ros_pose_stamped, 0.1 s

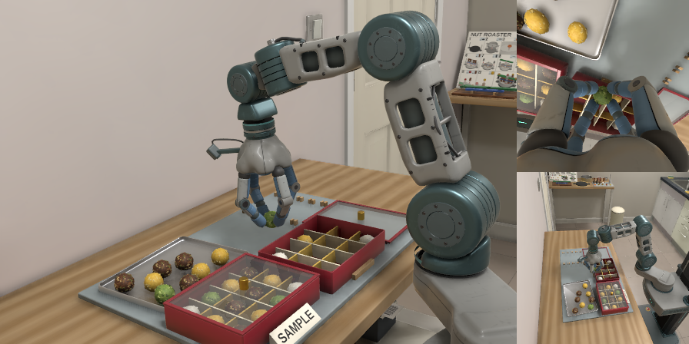R 531 -129 103, -8 -4 -100, -36 -93 7, 28, tips 0 -24 157, 24 0 157, 0 23 158, -23 0 157. Base. Camera -88 697 520, 59 -75 -30, -80 -60 -5
pose: {position: {x: 0.5305, y: -0.1291, z: 0.1025}, orientation: {x: 0.982, y: -0.185, z: -0.036, w: 0.028}}
gripper: {position: 0.0281}
thumb: {thumb_x: 0.0000, thumb_y: -0.0238, thumb_z: 0.1572}
index: {index_x: 0.0236, index_y: 0.0000, index_z: 0.1571}
middle: {middle_x: 0.0000, middle_y: 0.0233, middle_z: 0.1577}
ring: {ring_x: -0.0234, ring_y: 0.0000, ring_z: 0.1572}
base: {forward: 0.0000, left: 0.0000, turn_left: 0.000}

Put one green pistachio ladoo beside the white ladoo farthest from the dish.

pose: {position: {x: 0.4842, y: -0.1506, z: 0.1025}, orientation: {x: 0.966, y: -0.252, z: -0.044, w: 0.024}}
gripper: {position: 0.0131}
thumb: {thumb_x: 0.0000, thumb_y: -0.0185, thumb_z: 0.1551}
index: {index_x: 0.0150, index_y: 0.0000, index_z: 0.1536}
middle: {middle_x: 0.0000, middle_y: 0.0140, middle_z: 0.1538}
ring: {ring_x: -0.0148, ring_y: 0.0000, ring_z: 0.1537}
